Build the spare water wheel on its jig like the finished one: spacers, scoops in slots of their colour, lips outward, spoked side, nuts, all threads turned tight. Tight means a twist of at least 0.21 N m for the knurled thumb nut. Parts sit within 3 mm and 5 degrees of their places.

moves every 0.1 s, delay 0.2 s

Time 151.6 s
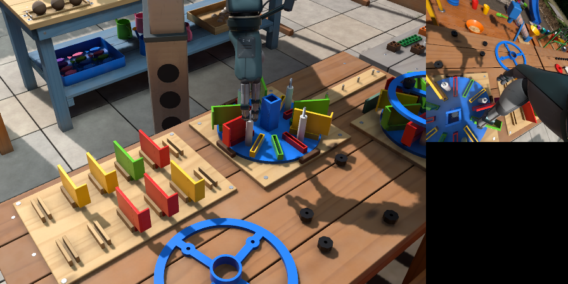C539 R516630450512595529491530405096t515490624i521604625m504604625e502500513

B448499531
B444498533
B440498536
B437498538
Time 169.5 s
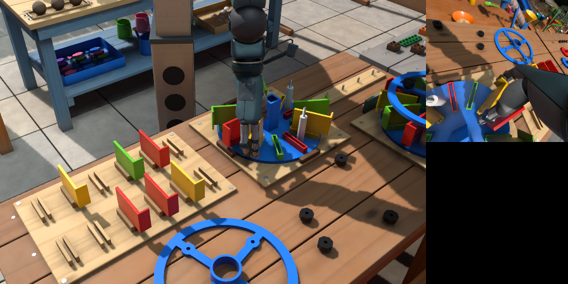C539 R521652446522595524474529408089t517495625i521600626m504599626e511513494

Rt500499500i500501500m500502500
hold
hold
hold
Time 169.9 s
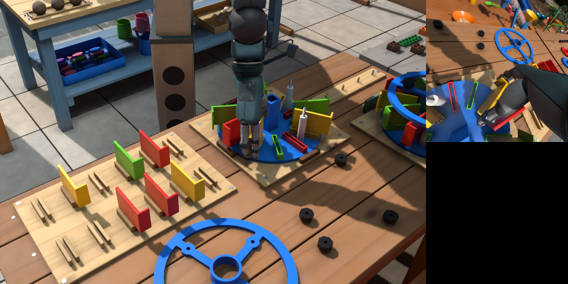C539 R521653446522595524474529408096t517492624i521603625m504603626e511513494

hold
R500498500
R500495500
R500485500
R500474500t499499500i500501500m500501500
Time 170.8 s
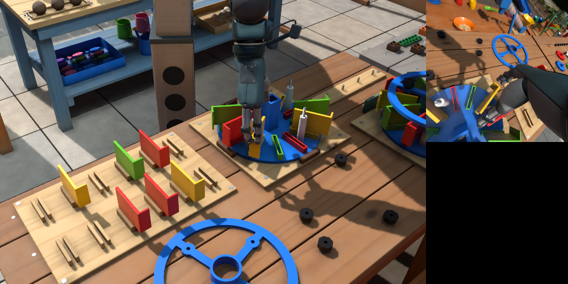C539 R522637444522595524475529407096t516491624i521602625m504603626e511503503

R517486475501489503500t499499500
R514495481501492502500i500502499
R508499490
hold
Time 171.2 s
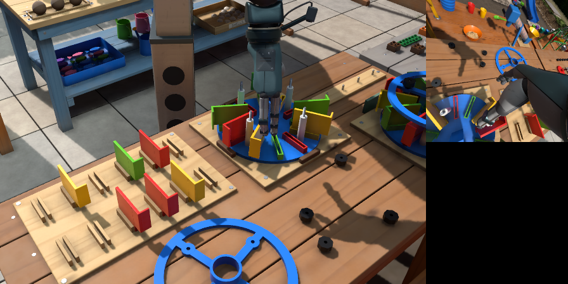C539 R527630436515595528487530405096t516490624i521602625m504604625e513502505

R501500500
hold
R500500500500499500500
R500500500
hold
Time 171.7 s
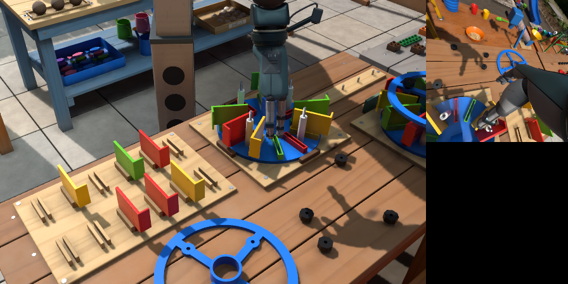C539 R528630435514595528488530405096t515489624i521600626m504604625e514503504

hold
B498500501
B494500504
B488500507
B482500511
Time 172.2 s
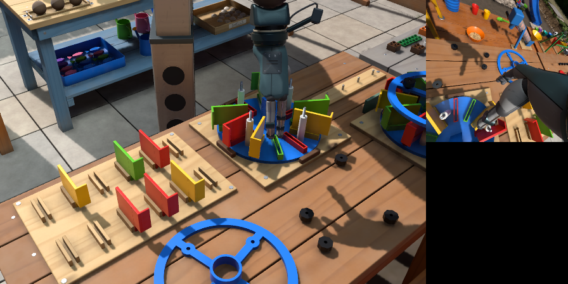C539 R528630435513595528489530405096t515489624i521600626m504604625e514503504

B476500513
B471500516
B467499519
B462499523
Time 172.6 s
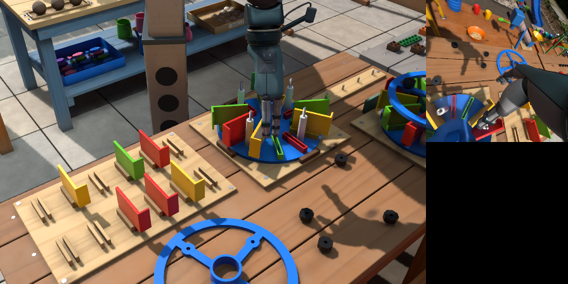C539 R525630436512595529493530405096t515489624i521600626m504604625e506503504

B457499525
R500500500 B452499527
B448499531
B444498534
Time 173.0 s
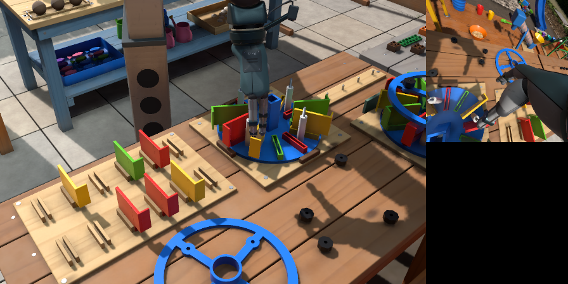C539 R518630437511595529498530405096t515489623i521600626m504604625e497503504

B440498537
B437498538
B435498539
B432497542
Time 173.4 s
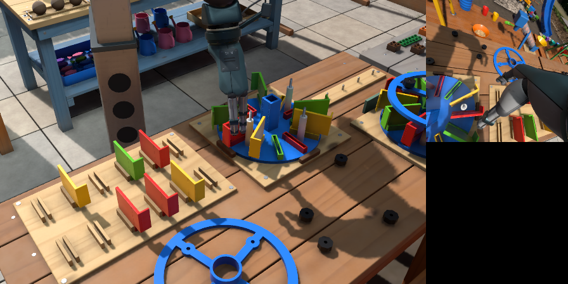C539 R507630438508595530508530405096t515489623i521600626m504604625e479503502

B429497543
B427497543
B426497543
B425497545
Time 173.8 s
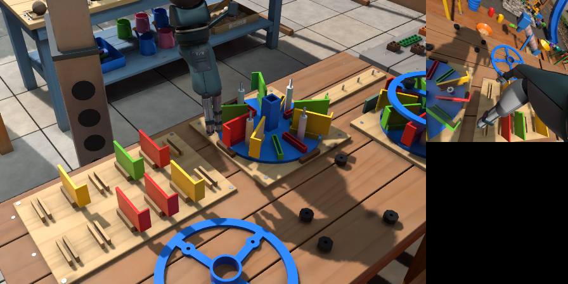C539 R493630438504595531520530407096t515489623i521600626m504604625e457503498

R501500501 B425497545
B425497546
B425496545
B425496545
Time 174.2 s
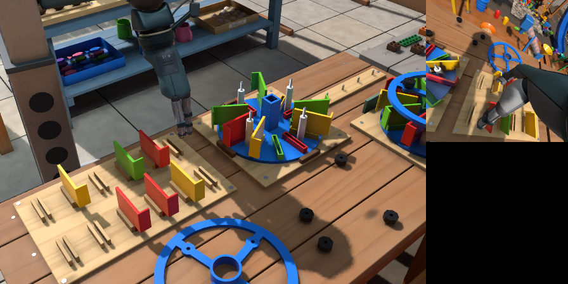C539 R476630435499595531534530411096t515489623i521600626m504604625e429503488

B426497543
B428497541
B430497542
B432497541
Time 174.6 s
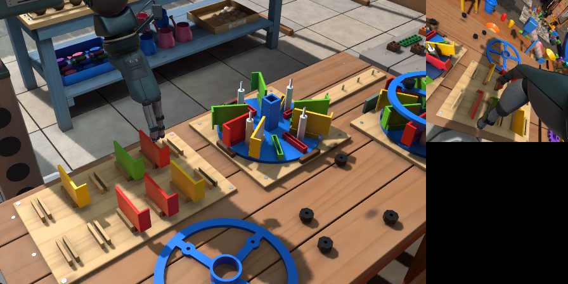C539 R463630431496595531544530415096t515489623i521600626m504604625e413503480

B435497538
R500500499 B438497536
B442498534
B445498532
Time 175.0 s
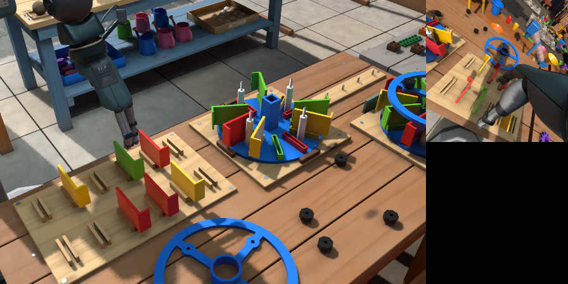C539 R449630425491595530555530422096t515489623i521600626m504604625e390503465

B449498530
B453498527
B458499523
B462499520
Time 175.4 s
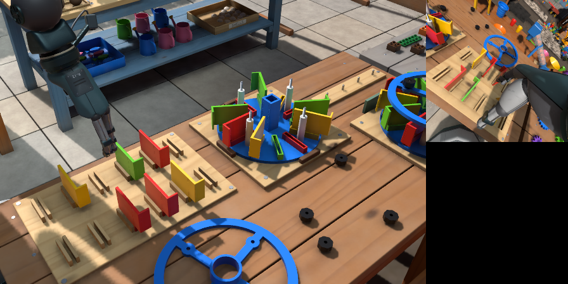C539 R439630419488595529563530428096t515489623i521600626m504604625e378503453

R500500500 B467499518
B473499515
R500500500 B478499511
B483499508
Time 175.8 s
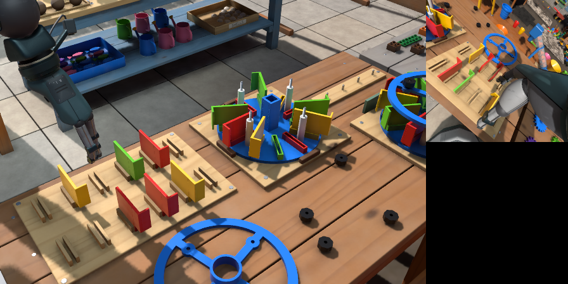C539 R434630415487595528567530432096t515489623i521600626m504604625e371503447

B489499505
B495500503
hold
hold
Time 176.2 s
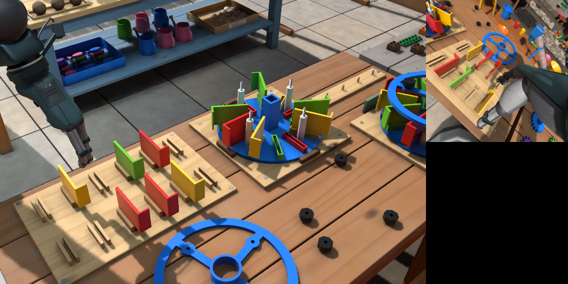C539 R431630412486595528569530434096t515489623i521600626m504604625e367503442

hold
hold
hold
hold
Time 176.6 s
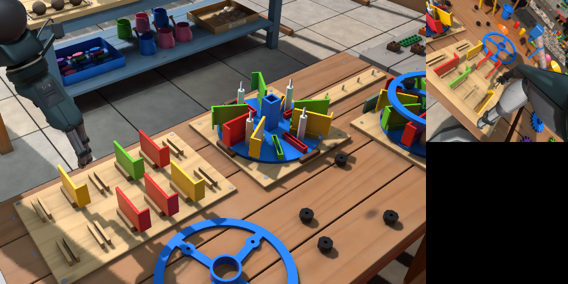C539 R431630412486595528569530434096t515489623i521600626m504604625e367503442

hold
hold
R495507498500501500500
R490515496500502500500
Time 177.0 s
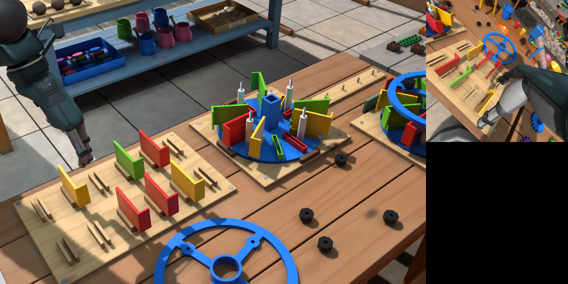C539 R431630412486595528569530434096t515489623i521600626m504604625e367503442

R491523496
R495527498500501499500
R498523499
R499516500
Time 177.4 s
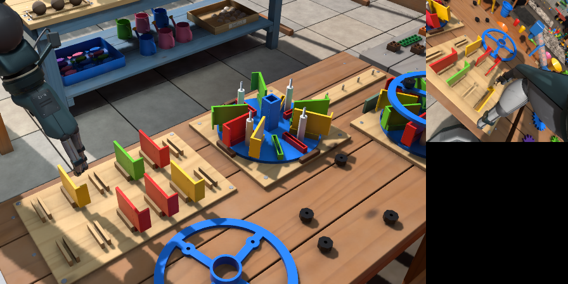C539 R428637411486595528568530433096t515489623i521600626m504604625e370507439

R499508500
R500503500500500500500
hold
hold
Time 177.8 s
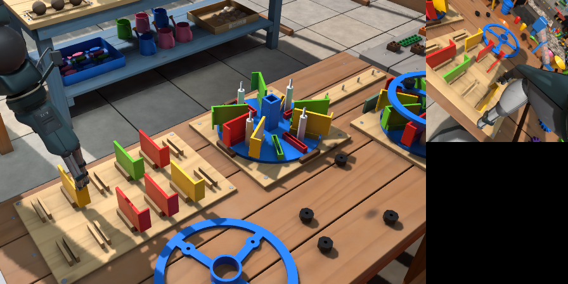C539 R427643411487595528568529432096t515489623i521600626m504604625e372510438

hold
R499508500
R499517500
R500523499
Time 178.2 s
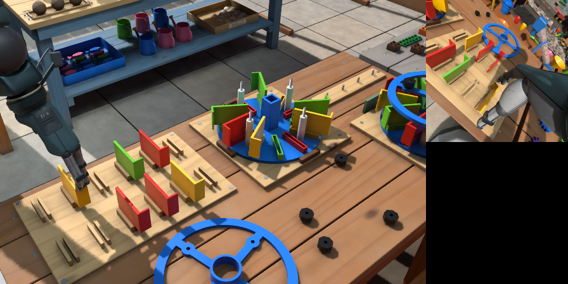C539 R428643411487595528568529432096t515489623i521600626m504604625e372510438

R500523499
R500520500
R500516500
R499509500
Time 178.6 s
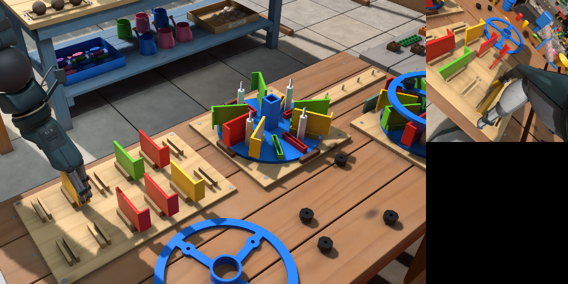C539 R427653411487595528567529432096t515489623i521600626m504604625e376516435

hold
R500500500
Rt500503501i500499499m500493500
Ri500492499m500487500
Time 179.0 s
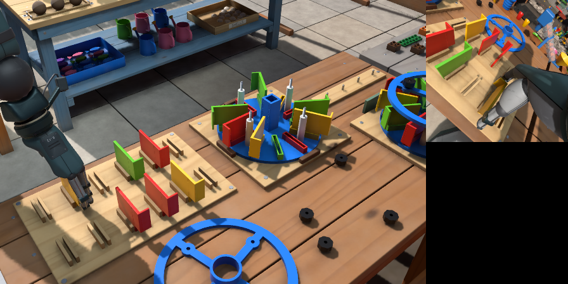C539 R427656411487595528568529432096t515489623i521600626m504604625e378519434

Rt500504501i501496500m500494501
Rt500511503i500502500m500502501
Rt501520504i500499502m500503501
Rt500524503i500492502m500498500
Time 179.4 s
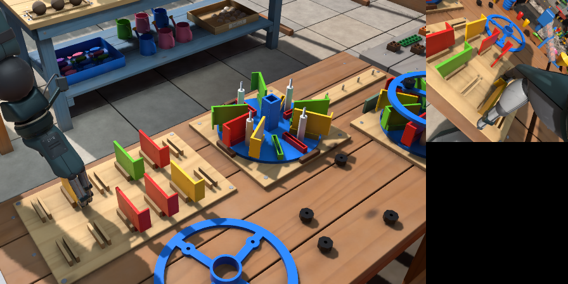C539 R427656411487595528567529432091t515489623i521596626m504596625e378519434

Rt500520503i500488503m500495500
Rt499518502i500486503m500494500
Ri500488502
Rt499520502m500496500
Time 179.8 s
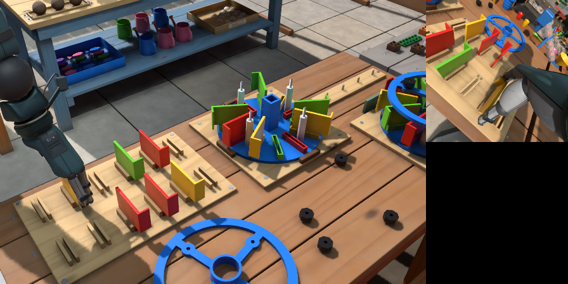C539 R427656411487595528567529432089t516494625i521599626m504597626e378519434

hold
R499499501i500491502m500498500
R499487502
R500472501
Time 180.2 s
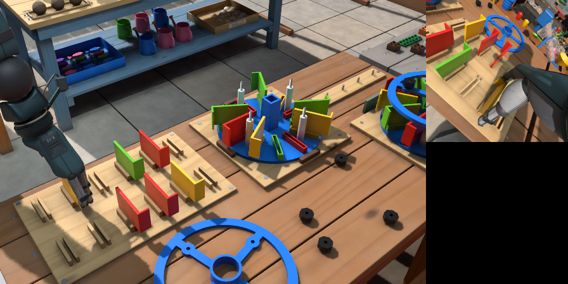C539 R427656410487595528567529432088t515494624i521598627m504596626e378519434

R500458500t501519503i499489502m500497500
R499451499
R496451494500501500500
R493454487500503500500
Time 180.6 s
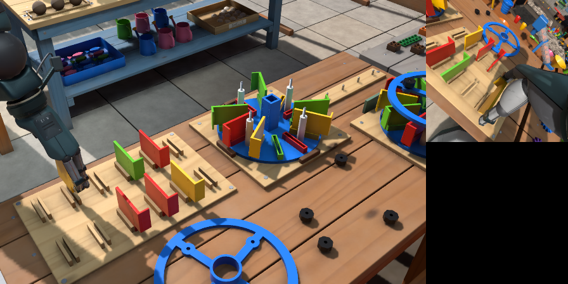C539 R427643411487595528568529432089t514494625i521599626m504597626e373512437

R485463479500506501500
R480473473500507501500
R481485475500507500500
R485494481500505500500
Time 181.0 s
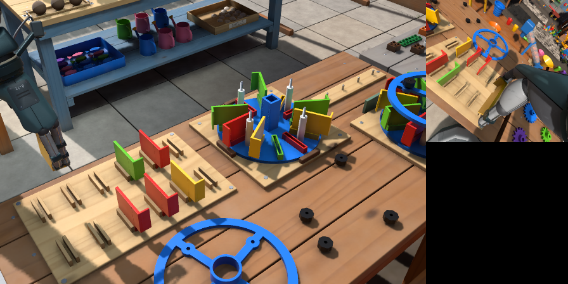C539 R423625404489595528563529428089t514493624i521598627m504596626e362500441

R492499489500503501500
hold
hold
hold
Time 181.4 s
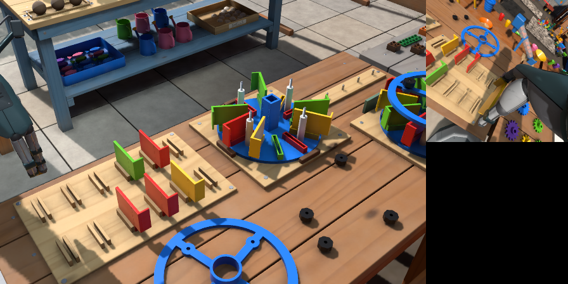C539 R418622397490595529558529424089t514493625i521598627m504596626e358498439

Rt503520503 B501500499
B504500498
B509500497
B514500496
B519500494
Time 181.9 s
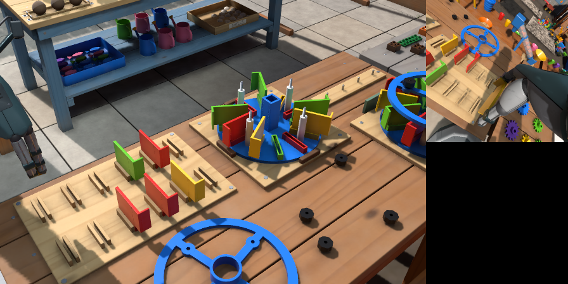C539 R418622398490595529558529424089t515493625i521598627m504596626e358498440

B523500492
B528500491
B532500489
B537500488
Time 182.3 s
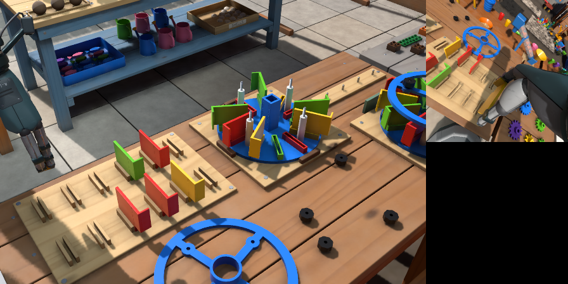C539 R421622402491595529557529423089t516493625i521598627m504596626e362498444

B540500486
B545499484
B549499482
B552499482
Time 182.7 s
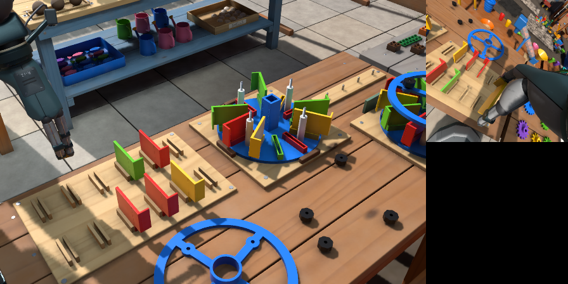C539 R428622410492595530554529421089t516493625i521598627m504596626e370498455

Rt500520503 B555499481
B559499479
R499500500 B562499479
R500500500 B565499478
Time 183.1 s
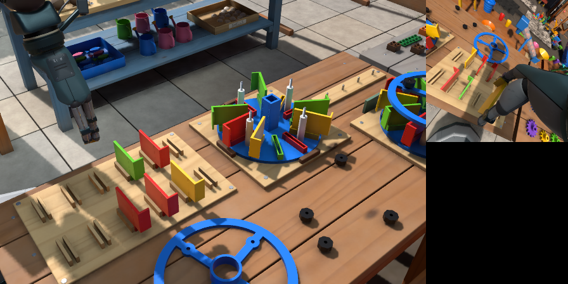C539 R438622421494595530550529418089t515493625i521598627m504596626e383498469

B567498476
B569498475
B571498475
B573498476
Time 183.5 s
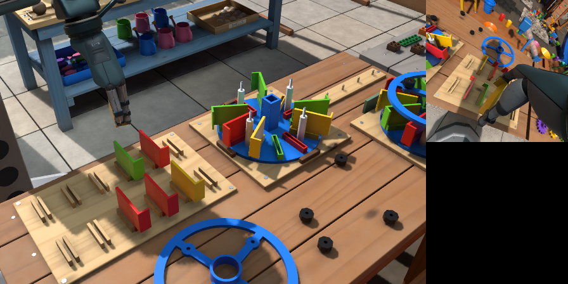C539 R451622434496595530544529415089t515493625i521598627m504596626e399498486

B574498475
B575498475
B576498474
B576498473
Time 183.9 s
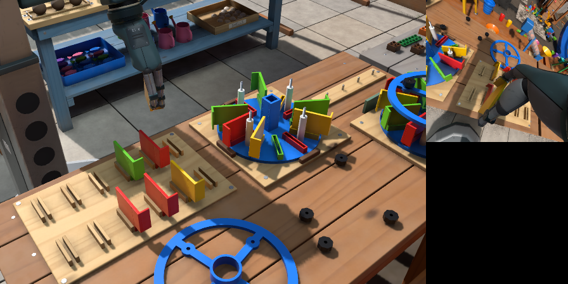C539 R467622448498595531537529412089t515493625i521598627m504596626e420498504

B576498473
B576498474
Rt502519503 B576498474
B576498474
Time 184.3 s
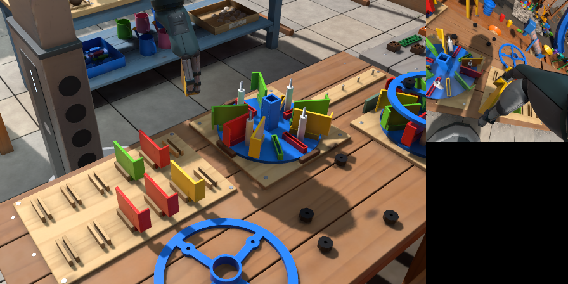C539 R485622462500595531530529409089t515493625i521598627m504596626e442498521

B574498474
B573498475
B571498476
B570498477
